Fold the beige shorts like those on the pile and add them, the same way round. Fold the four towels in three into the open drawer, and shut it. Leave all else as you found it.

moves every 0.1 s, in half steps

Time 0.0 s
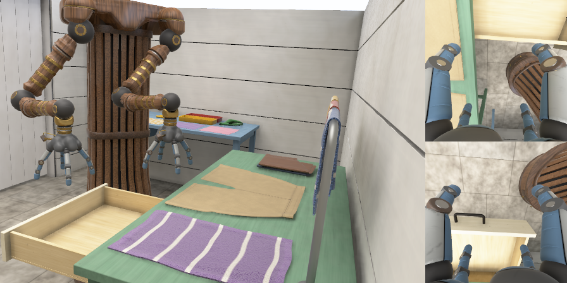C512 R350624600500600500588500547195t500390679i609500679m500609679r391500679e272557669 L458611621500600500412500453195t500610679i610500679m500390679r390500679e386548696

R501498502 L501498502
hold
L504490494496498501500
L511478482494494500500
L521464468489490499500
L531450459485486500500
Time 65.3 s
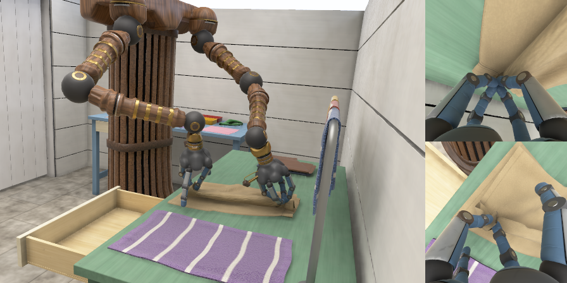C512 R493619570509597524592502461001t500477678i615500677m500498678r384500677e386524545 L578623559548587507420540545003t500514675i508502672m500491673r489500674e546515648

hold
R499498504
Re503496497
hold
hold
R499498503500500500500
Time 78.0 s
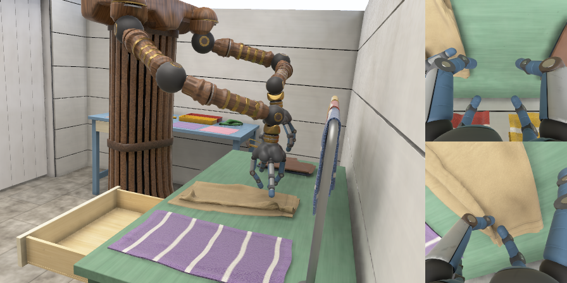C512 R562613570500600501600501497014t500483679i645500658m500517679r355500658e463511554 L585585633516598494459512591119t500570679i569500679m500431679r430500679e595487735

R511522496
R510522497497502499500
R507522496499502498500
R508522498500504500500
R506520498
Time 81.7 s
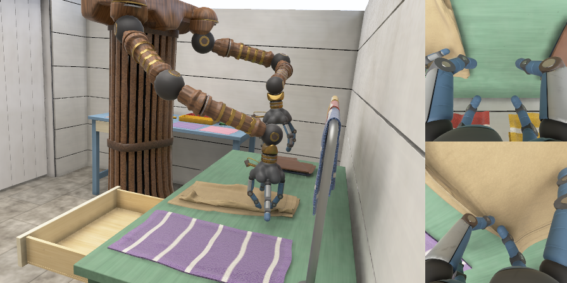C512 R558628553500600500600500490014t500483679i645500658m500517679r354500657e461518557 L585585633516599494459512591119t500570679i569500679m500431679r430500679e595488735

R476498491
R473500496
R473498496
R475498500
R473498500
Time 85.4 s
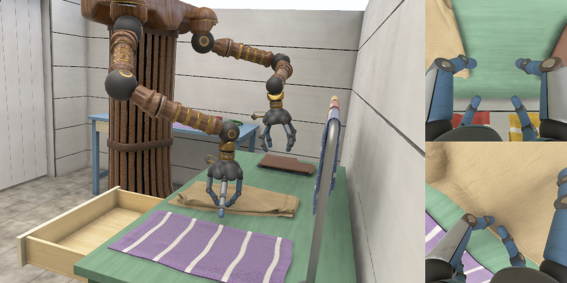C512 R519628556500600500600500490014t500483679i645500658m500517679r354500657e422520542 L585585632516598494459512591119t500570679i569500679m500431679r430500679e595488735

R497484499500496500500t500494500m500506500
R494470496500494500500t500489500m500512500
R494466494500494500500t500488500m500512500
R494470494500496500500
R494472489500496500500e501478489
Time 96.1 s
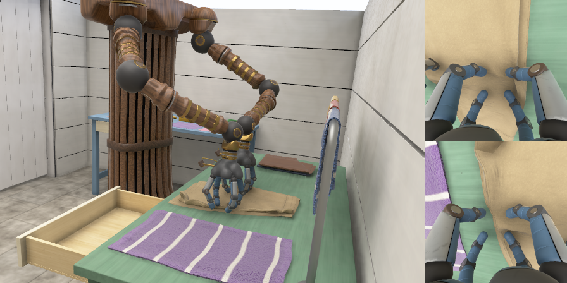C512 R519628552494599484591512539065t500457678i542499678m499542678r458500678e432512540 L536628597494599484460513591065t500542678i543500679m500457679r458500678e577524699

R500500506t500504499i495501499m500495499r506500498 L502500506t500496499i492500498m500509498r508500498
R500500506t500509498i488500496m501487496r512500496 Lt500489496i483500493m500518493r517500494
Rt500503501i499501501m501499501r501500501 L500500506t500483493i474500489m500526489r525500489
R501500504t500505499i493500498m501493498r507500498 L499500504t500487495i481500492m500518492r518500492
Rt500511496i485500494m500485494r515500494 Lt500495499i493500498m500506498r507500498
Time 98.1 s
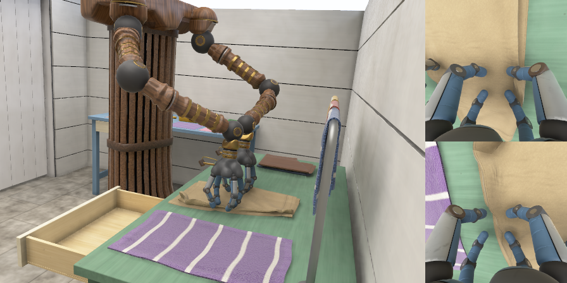C512 R519627552494599484591512539070t500456679i546500680m500546680r457500679e432512540 L537627597494599484460512591073t500548679i544500679m500456679r454500679e578524700

R497480497t500484500i523499500m500522500r483500500 L497480499t500525499i518500500m500483500r476500499
R497490497t500482500i517500499m500516499r482500500 L497490497t500516499i519500500m500481500r482500499
R497496499t500482500i513500499m500514499r481500500 L499496496t500512499i519500500m500481500r486500499
R497498497t500485499i510500499m500511499r484500499 L499498498t500507500i515500500m500485500r488500500
R497498497t500491500r489500500 L499498498t500504500r489500500
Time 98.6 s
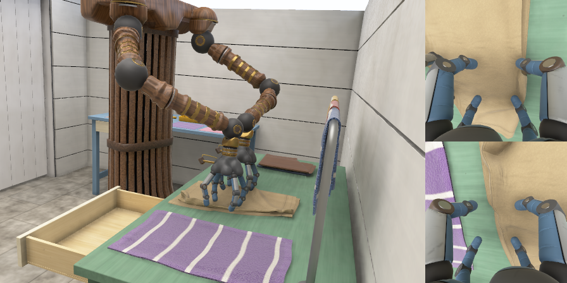C512 R519625551494598484591512539120t500430679i570500679m500570679r431500679e431510539 L536625596494599484460512591121t500571679i569500679m500431679r430500679e578523700

R497498499m500504500 L497498497r491500500
R497498499 L497496497
R497498497r499500500
R497496497 L499498498
R497496499 L497498499
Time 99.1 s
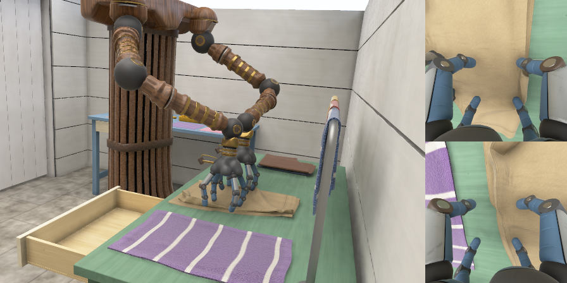C512 R518625550494598484591512539125t500428679i572500679m500572679r428500679e431510539 L536625595494599484460512591124t500572679i572500679m500428679r425500679e578523699

R497498499e508494499 L497498499r499499500
R497498499e508496499 L497498499r500499500
R499498498 L497498499r501499500
R499496498 L497498499
R497496499 L497498499r502500500
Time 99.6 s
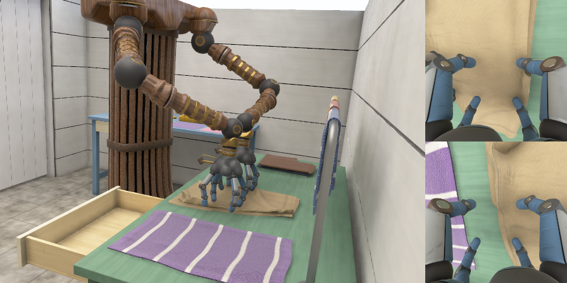C512 R518625549494598484591512539125t500428679i572500679m500572679r428500679e431509539 L535625594494599484460513591124t500572678i572500679m500428679r425500679e577523698

R497498499 L497498499r502500500
R497498497 L497498497r503500500
hold
R497496499 L497498499e499494490
R497498499 L497498499
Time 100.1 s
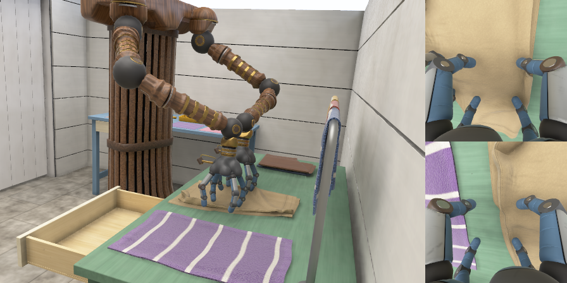C512 R517624548494598484591512539125t500428679i572500679m500572679r428500679e430509538 L535624593494599484460513591124t500572678i572500679m500428679r428500679e577523696

R497498497 L497496499
L497498499
R500500500 L499502498
R501506502 L498508501
R499510503 L499510503
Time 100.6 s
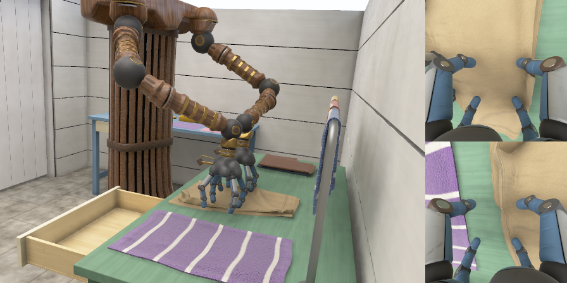C512 R517626547494598484591512539125t500428679i572500679m500572679r428500679e430509538 L535626592494599484460512591124t500572678i572500679m500428679r428500679e577523695

R499510503 L499510503
R499508503 L499508503
R499508503 L499508503
hold
hold
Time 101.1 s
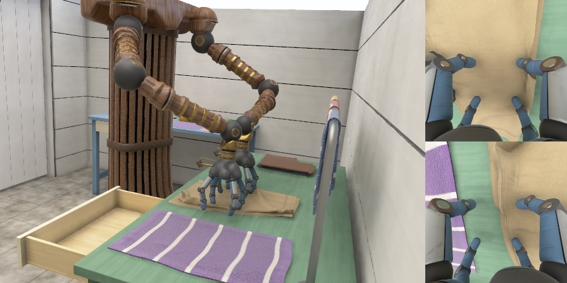C512 R517627547494599484591511539124t500428679i572499678m500572679r428500679e430511539 L535628592494599484460512591123t500571678i572500679m500428679r428499679e576524695

Ri501501501 Lr500501500
Lt500501500
Rt500501500i499501501m501498500r501500500 Lt500500501i499500500m500501500r501501500
R499502503t500503500i495501500m500495500r505500500 Lr502501500
Rt500501500i498501500m500498500r501500500 L501502504t500498500i498500500m500502500r503500500
R499502504t500502500i497501500m500497500r503500500 L502502506t500497500i496500500m500504500r504500500
Ri500501500m501499500r501500500 Lt500495500i493500500m500507500r507500500
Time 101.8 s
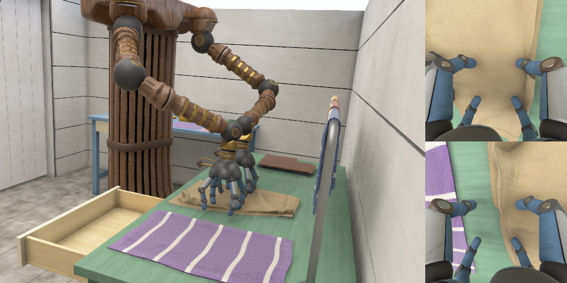C512 R517628548494599484591511539120t500430679i569499679m499570679r430500679e430511539 L535628593494599484460512591119t500570679i570500679m500431679r430500678e576524695

Lt500495500i493500500m500507500r507500500
Rt500502500i498501500m501498500r502500500 Lt500495500i494500500m500506500r507500500
R501502502t500503499i495501500m501495500r505500499 Lt500495500i496500500m500504500
R501502504t500502499i498501500m501498500r502500499 L501500504
R499502504t500502500i497501500m501497500r503500500 Lt500498500m500501500r501500500
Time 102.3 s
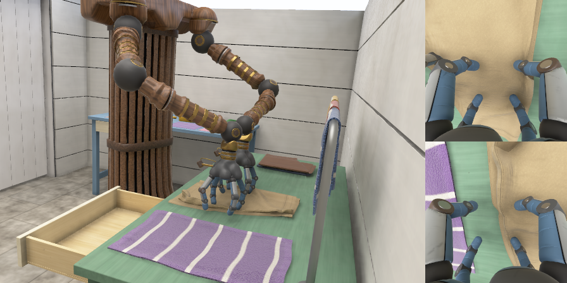C512 R518628548494599484591511539115t500433678i567499678m499568679r434500678e430511539 L535628593494599484460512591107t500564679i563500679m500438679r437499679e576524696

Ri499501500r499500500 L501502504t500501500i502500500m500498500r498501500
Lt500502500i504500500m500496500r496501500
Ri499502501r499500500
Rm502498500 Lt500503500r496501500
Rt500501500i498502501m502497500r502500500 Lt500501500i499500500m499500500r498500501
R499502503t500503500i496502500m501496500r504500500 L499500504i499500500m500501500
R499502504t500502500i498501500m501498500r501500500 Lt500499500i498500500m500502500r501500500
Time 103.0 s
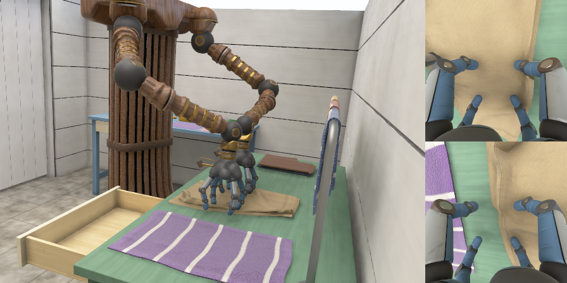C512 R518628548494599484591511539112t500435679i566499679m499567679r435500679e430511539 L535628593494599484460512591111t500565679i565500679m500434679r435500679e576524696

Ri498501500m501498500r502500500 L502502506t500498500i496500500m500504500r504500500
Rt500505499i493501499m501493499r506500499 Lt500495500i493500499m500507499r507501499
R499502503t500501500i499502500m501499500r501500500
Rt500504500i494502500m501494500r505500500 Lt500495499i494500499m500506499r506501499
R501500502t500499500i500502501m501498501r499500501 Lt500496500m500504500
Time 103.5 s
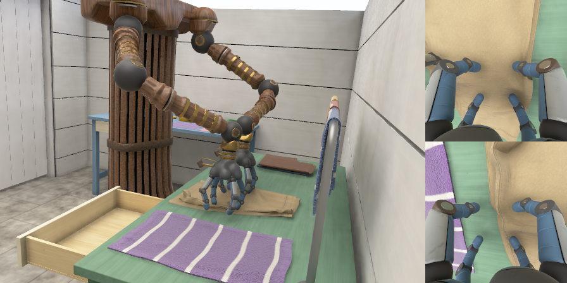C512 R518628549494599484591511539104t500439679i562499678m499563678r439500678e431511540 L535628594494599484460512591098t500560678i558500678m500442678r441500678e576524696

Rt500501500i499502501r501500501 L499500503t500496500r503500500
R499502503t500502500i498501500m501498500r502500500 L499500504
R499502504t500502500i498502500m501498500r502500500
R499502504i497502500m501497500r503500499 L501500504t500499500m500499500
Rt500504499i493502499m501493499r507500499 L501500504t500501501i501500501m500498501r499500501
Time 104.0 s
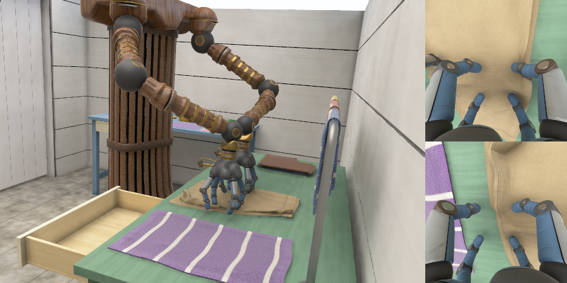C512 R518628549494599484591511539101t500441679i560498678m498561679r441500679e431511540 L535628594494599484460512591094t500558678i557500678m500444678r444499678e576524697

Rt500501500i500502500m502500500r501500500 Li502500501m500497501r497500501
R499502503t500503500i496502500m501495500r504500500 Li501500501m500499501r499501501
R499500503t500500501i500501501m501499501r498500501 L501502504t500500501
R499500504t500501500i498501500m501497500r503500500 Lt500498500i498500500m500502500r501501500
Rt500504499i495501499m502494499r506500499 Lt500497499i495500499m500505499r504500499
R499502504t500502500i497501501m502496500r501500500 L501502504t500495499i493500499m500508499r507500499
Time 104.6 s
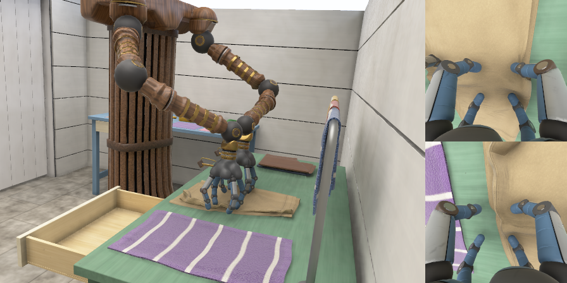C512 R518628550495599484591511539094t500444679i557499678m499558678r446500679e431512540 L536628595494599484460512591093t500556679i557500679m500444679r444500679e576524697

Rt500502500i498501501r502500500 L502502506i494500499
R499500503t500500501i501501501m501500501r498500501 Lt500496499i495500499m500505499r505501499
Ri500502500m501499500 Lt500497500i497500500r504501500
Rm501498500 Li499500500m500501500r502501500
Rm502498500r499500500 Lm500499501r500500501
Ri500502501
Rt500501500i499502501r501500500
R499502504t500503499i498501500m501497500r504500499 L501502502i501500501
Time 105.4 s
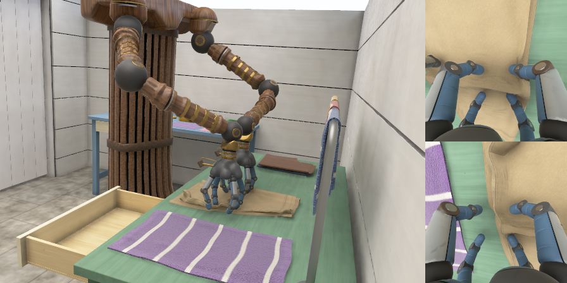C512 R518628550494599484591511539090t500446679i555499679m499556679r446500679e431512540 L536628595494599484460512591082t500551678i550500678m500449679r450500678e577524698

Rt500505499i495501499m501495499r507500499 L501502504t500500501i502500501m500499500r499500501
R501502504t500502500i497501500m501496500r502500500
R501502504t500502500i496502500r503500500 L501502504i499500500m500501500r500501500
Ri500502501m501500501r500500501 L502502506t500499500i497500500m500504500r503501500
R499502504t500503500i496502500m501496500r502500500 L502504506t500496499i493500499m500507499r506501499
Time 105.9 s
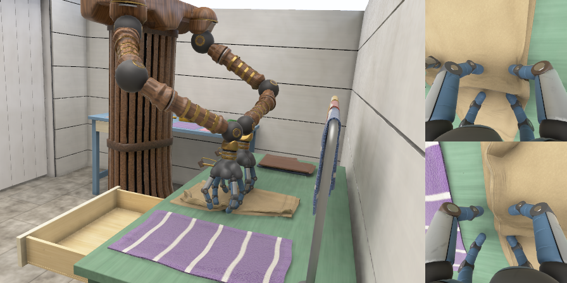C512 R519628551494599484591511539083t500449679i551498678m499553678r450500679e432512540 L536628596494599484460512591082t500551679i551500679m500449679r450499679e577524698

L502504506m500507499r506501499
R499502504t500501500i498502500m502498500r503500500 Lt500496500i495500499r505501499
R501502504t500503499i495501499m502494499r507500498 L501502504t500497500i496500499m500504499r504501499
R501502504t500503500i497501500m502497500r504500500 L501502504t500497500r504501499
R499502504i496501500m502496500 L501502504t500497500i497500500m500503500
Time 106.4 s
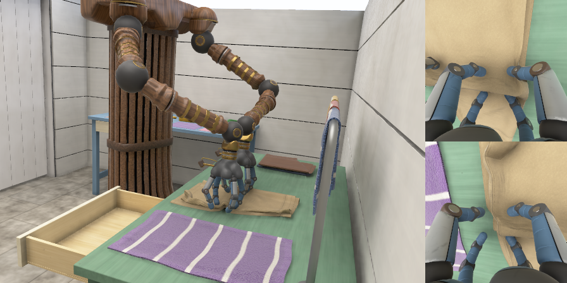C512 R519628551494599484591511539075t500454678i547499678m499548678r456500678e432512540 L536629596494599484460512591068t500545678i543500677m500457677r457499677e577525699

R499500504t500503501i497501501m501497501r501500501 L499502504m500503500r503501500
R499502504i497501501m501496501 L499502504t500498500i498500500r503501500
R499502504t500504500i496501500m501496500r503500500 L501502504t500498500i497500500m500503500r503501500
R499502504i496502500m502495500 L502502506t500498500r503501500
R501502504t500503499i496502499m502496499r504500499 Lt500498500r503500500
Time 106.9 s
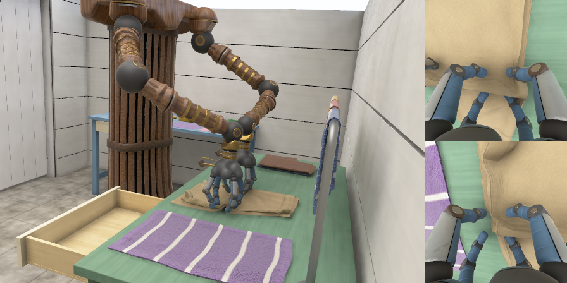C512 R519628552494599484591511539067t500458679i543498678m498545679r458500679e432512540 L537629597494599484460512591061t500542678i540500677m500461678r460500677e577525700

R501502504t500501500i499502500m502499500r501500500 L501502504t500498500i498500500m500502500r503500500
R499502504t500503500i496501500m501496500r503500500 L501502504t500498500i498500499
R499502504i497501501 L500502506m500502499r503501499e501496497
R499502504t500504501i497501501r504500501 Lt500498500i498500499m500502499
R499502504t500503500i496501500m501496500r503500500 L501502504i498500500
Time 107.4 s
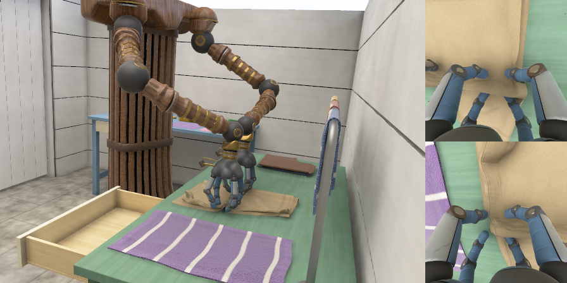C512 R519629553494599484591512539059t500462679i539499679m499540679r461500679e433513541 L537629598494599484460512591056t500539677i537500677m500463677r463499677e578524700

R499502504t500502499i497501499m501497499r502500499 L501502504r502501500
R499502504t500504498i493501498m501493498r506500498 L502502506m500501500
R499502504t500502500i497501500m501497500r502500500 Li499500500r502501500
Ri499501500m501499500r501500500 Li499500500m500502500
Rt500502500i497501499m501497499r503500499 Lt500500501
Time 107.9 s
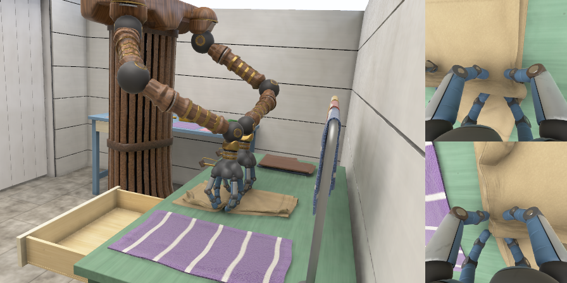C512 R519629553494599484591512539051t500466678i535499678m499536678r465500678e433513541 L537629598494599484460512591052t500537677i535500677m500465677r465499677e578524701

Rt500503499i496501499m501496499r505500499 Li499500500r501501500
hold
R501500502m501496499r503500499 Lt500499500i499500500m500501500r502501500
Rt500502500i498501500 Li499500500
Ri498501500r501500500 L501502504m500501500
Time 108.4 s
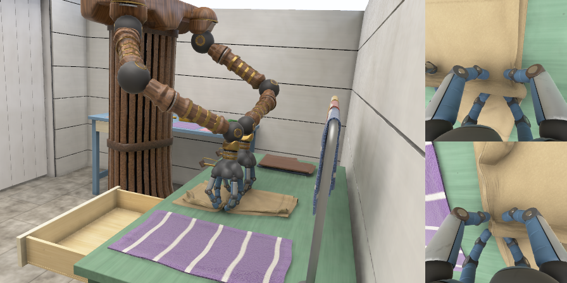C512 R520629553494599484591512539044t500469678i532499677m499533677r470500676e433513541 L537629598494599484460512591050t500536677i534500677m500466677r466499677e578524701

R499500504m501498500r501500500 Li499500500m500501500r502501500
Ri498501500m501497500 L501502504i499500500m500501500
R499500504t500501500i498501500r502500500 L502502506
R499500504t500502500i498501500 Lt500500501i499500500m500501500
R502500506 L502502506t500500501
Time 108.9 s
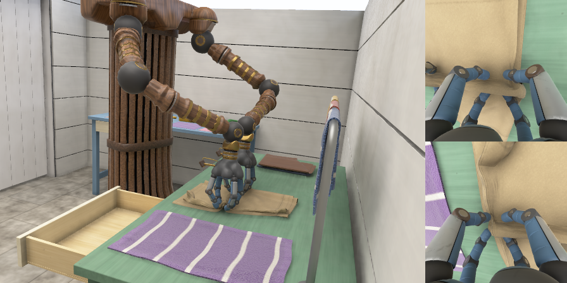C512 R520629554494599484591512539041t500470678i529500677m499531677r472500677e433513541 L537629599494599484460512591047t500534677i533500677m500467677r468499677e578524701

Rt500502499i498500499m501497499r502500499 Li499500500m500501500
R499502504t500502499i498500499 L502502506t500500501i499500500m500501500r501501500
R499502504r502500500 Li498500500
R500500506 L502502506m500501500r501501500
Lt500500501m500502500r501501500
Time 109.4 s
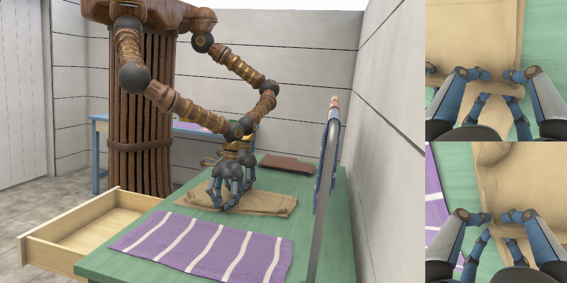C512 R520629555494598484591512539037t500472677i528499676m499529676r474500677e434513541 L538629600494599484460512591044t500532677i531500677m500468677r469499677e578524702

R501500504 L500502506i499500500r502501500
R501500504 L500502506i499500500
R500500506e511498501 L502504506t500500501i498500500m500502500r502501500
hold
R501500504 L502502506m500502500
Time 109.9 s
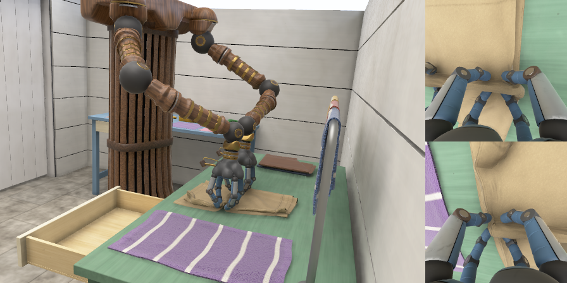C512 R520629555494598484591512539036t500472677i527499676m499528676r474500677e435513541 L538629600494599484460512591040t500530677i530500677m500471677r471498677e578524703

R501500504 L502504506t500500501i498500500m500502500r502502500
R502500506 L502504506
L502504506m500502500r502502500
R499502504 L502504506t500500501i498500500r502501500
Lm500502500
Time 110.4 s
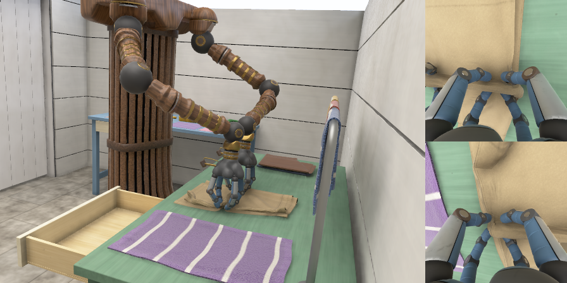C512 R521630556494598484591512539035t500472677i527499676m499527676r474500677e435513541 L538629601494599484460512591035t500528677i527500677m500473677r473498677e579524704

Ri500501501 Lr502502500
Lt500500501i498500500m500502500r503502500
Lm500502499
Lm500502499r503502499
Rm501500501 Lt500499500i498500500m500503499r503502499
hold
Rt500501500
Ri500501500 Lr503502499
hold
Rm501500500r501500499 Li499500499
hold
hold
Rr501500500
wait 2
Rt500502499i498501499m501498499r502500499 Lt500498499i497500499m500503499r505502498
Rt500507497i491501496m501491496r509500496 Lt500494497i490500496m500510496r511502495
Rt500511495i485501493m501485493r516500492 Lt500489495i484500492m500516492r518502491
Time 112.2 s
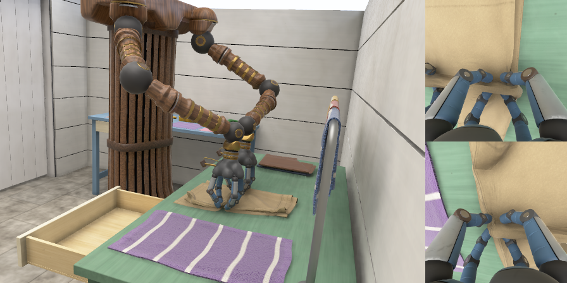C512 R521630556494599484591512539030t500475676i524499675m500525675r477500676e435513541 L538629601494599484460512591027t500525676i523500676m500478676r477498676e579524704

Ri486501493 Li485500492m500515492
Rt500507497i489500495m500489495 Lt500493497
Rt500505498r507500497 Lt500495498i490499495m501508496r509501496
Rt500505498m501491496
Rt500505498i490501496r507500497 Lt500495498m501508496
Ri490501495m501491496 Lt500494498i490499495
Rt500506498i489501495m501490495r508501496 Lm501509496r509502496
Lt500494497i489499494r509502495
Rt500506497 Lt500494497i488499494m502509496r510502495
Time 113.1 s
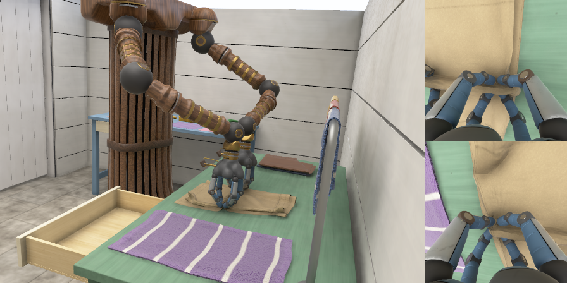C512 R521630556494598484591512539015t500483675i518499674m499518674r486500673e435513542 L538630601494599484460513591011t500517675i516501674m498487673r487497673e579525704

Rt500506497i488501494m501489495r509500496 Lt500493497m502510495
Rt500507497
Li487499493r510503494
Ri487501494m501488494r509500495 Lt500492496m502511494r511503494
Rt500508496r510500495
Ri486501493m501487494
hold
Rm501487493r511500494 Li486499493
Rt500509495i486501492m501486492 L501500502
R501494502 L501496502i486499492
R501490502 L499490503t500492496r511503494
R498486501 L499486503
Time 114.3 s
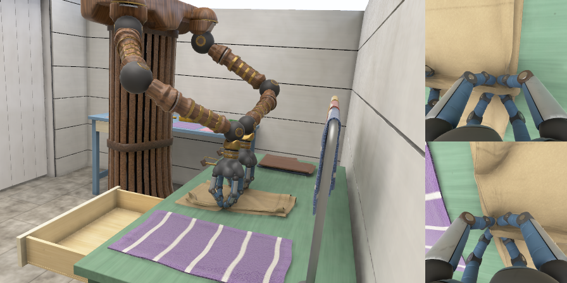C512 R521628556494599484591512539014t500484675i517499675m499518675r487500673e435513541 L538629601494599484460513591010t500517675i515501675m498487674r488497674e579524704

R498482501 L499482503m502511494
R498480501 L499480503t500491496i486499492r512503494
R498480501 L499480503m502512493e504486494
R498478501 L500478500t500491495r512503493
R498476501 L500476500t500491495i485499492m502513493r513503493
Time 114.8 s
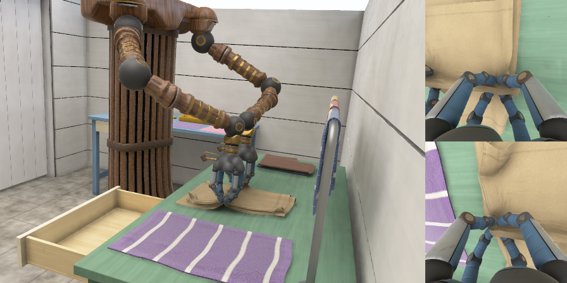C512 R521623556494598484591512539014t500484675i517499675m499518675r487500673e434510540 L538623601494599484460513591009t500516676i515501675m499487674r488497674e580521704

R499476503i486501492 L499476503
R499476503 L499474503
R499474503 L499474503t500490495i484499491r513503492
R500472500 L499472503m501513492
R500470500e506482494 L499470503
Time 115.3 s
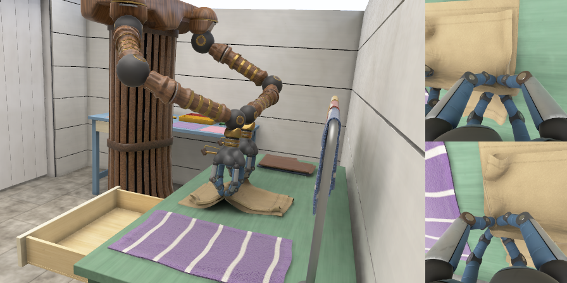C512 R521616556494599484591512539014t500484675i517498675m499518675r487500673e433507538 L538616601494598484460513591009t500516676i515501676m499487675r488497675e582519705

R499468503t500508496 L499470503m501514492e509484495
R499468503 L499468503r514503492e509482495
R498468501 L498468501e507482496
R499468503r511500494 L498468501t500489494
R499468503i486502493 L499468503i483499490
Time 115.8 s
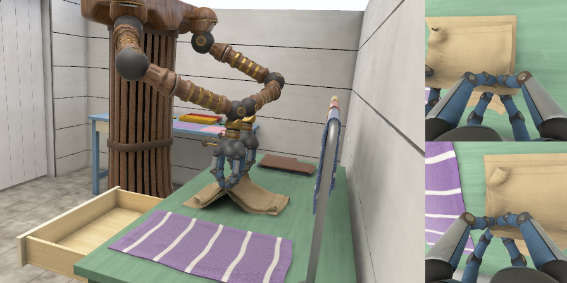C512 R521608556494598484591512539014t500484676i517498675m499518675r487500674e432502536 L538608601494598484460513591009t500516677i515501676m499488675r488498675e584514705

R499466503t500508495 L499466503
R498466501 L501466502
R498466501t500509495i485502492 L501466502
R501466502 L499466503
R501464502500498500500 L497464503500498500500
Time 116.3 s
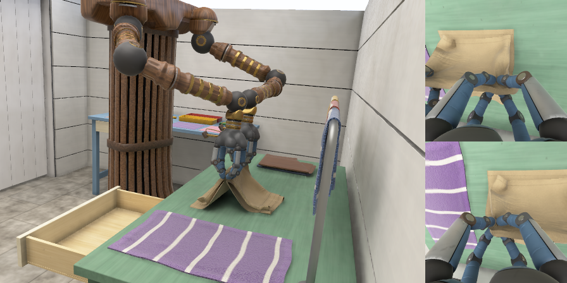C512 R521599556494599484591512539014t500484676i516498675m499518675r487500674e431498535 L538599601494599484460513591009t500516677i515501676m499488675r488498675e586511705

R500464500m501485492e507478496 L497464503e507480496
R502464499500496500500r512500493 L497464503500496500500e507480496
R504466501500494500500 L495466504500494500500e505486496
R504466501500492500500 L493466504501492502500e503490497
R504464501500492500500 L493464504500492500500
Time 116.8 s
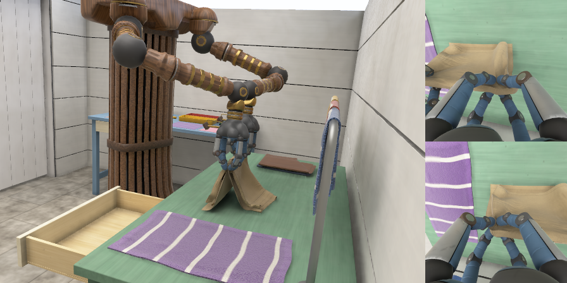C512 R522590556495599484589511544013t500485676i516498675m499518675r487501674e431492533 L537590602495598483455512588009t500516677i515501676m499488675r488497675e588506705

R506464500501492502500 L491464505500492500500
R506466500501490502500 L489466506500490500500
R508466499500488500500 L490466503500488500500
R508468499499488498500 L489468504500488500500
R508468499498488501500 L487468504500488500500
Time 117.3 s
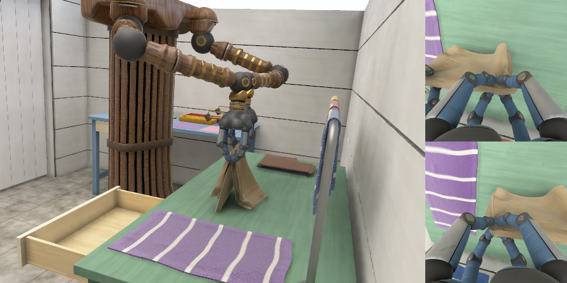C512 R524581555497599483584512553013t500485676i516498675m499518675r487500674e431486532 L535581602497598483446513583009t500516677i515501676m499487675r488497675e588504705

R508466499498488501500 L489468506500488500500e501488491
R511468501500488500500 L489468504500488500500e503484491
R509470501500488500500 L489470504500488500500m501515491
R508470499500488500500e508478499 L487470504500488500500
R508470499500488500500 L487470504500488500500
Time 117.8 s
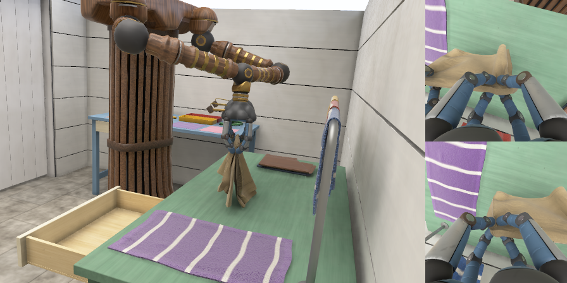C512 R527573554499598483577512562013t500485676i516498675m499517675r487501674e432481532 L532573603499598482436513576009t500516677i515501676m499488675r488497675e589501703

R509472501500488500500 L489472504500488500500
R509474501500488500500 L488474502500488500500
R509474501500488500500 L488476502500488500500
R507476502500490500500 L490476503500490500500
R505478503500490500500 L492476502500492500500
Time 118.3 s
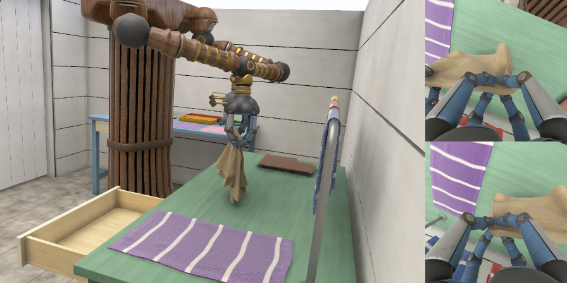C512 R530567554500599483570512570013t500485675i516498675m499517675r487501674e433476531 L529567603500598483429512569009t500516677i515502676m499488675r488497675e589500701

R505478503500492500500 L492478502500492500500
R505480503500494500500 L492482502500494500500
R505482503500494500500 L492482502500494500500
R503484501 L494484502
R499486503 L497486503500498500500
